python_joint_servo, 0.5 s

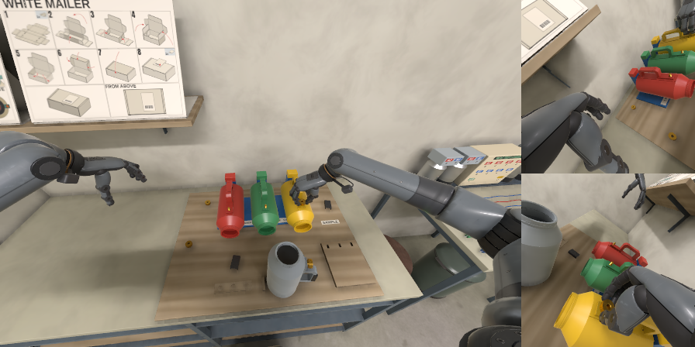R joints 44 68 -49 102 103 -59 -46, 556 -205 196, -1 0 -100, 21 98 0, 15, tips 14 31 123, 25 63 124, 6 64 124, -13 40 61. L joints 5 86 1 118 86 -60 5, 539 364 337, 0 0 -100, -91 42 0, 87, tips 17 5 123, 28 -98 125, 6 -99 125, -17 -99 121. Torso joints 781. Base. Head -5 41. Camera 134 -7 723, 75 -6 -66, -9 -100 0
right.servo_j([0.771, 1.185, -0.861, 1.772, 1.803, -1.026, -0.809])
right.gripper.move(0.015)
right.move_thumb(0.014, 0.031, 0.123)
right.move_index(0.025, 0.063, 0.124)
right.move_middle(0.006, 0.064, 0.124)
right.move_ring(-0.013, 0.040, 0.061)
left.servo_j([0.095, 1.503, 0.009, 2.058, 1.499, -1.046, 0.089])
left.gripper.move(0.087)
left.move_thumb(0.017, 0.005, 0.123)
left.move_index(0.028, -0.098, 0.125)
left.move_middle(0.006, -0.099, 0.125)
left.move_ring(-0.017, -0.099, 0.121)
torso.move(0.781)
base.move(0.000, 0.000, 0.000)
head.move(-0.086, 0.721)

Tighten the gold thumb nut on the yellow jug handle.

right.servo_j([0.750, 1.222, -0.873, 1.834, 1.732, -0.938, -0.654])
right.gripper.move(0.020)
right.move_thumb(0.014, 0.030, 0.123)
right.move_index(0.025, 0.066, 0.124)
right.move_middle(0.006, 0.067, 0.124)
right.move_ring(-0.013, 0.040, 0.063)
left.servo_j([0.099, 1.502, 0.004, 2.056, 1.498, -1.046, 0.089])
left.move_thumb(0.017, 0.006, 0.124)
left.move_index(0.028, -0.099, 0.125)
left.move_middle(0.006, -0.098, 0.125)
head.move(-0.085, 0.721)
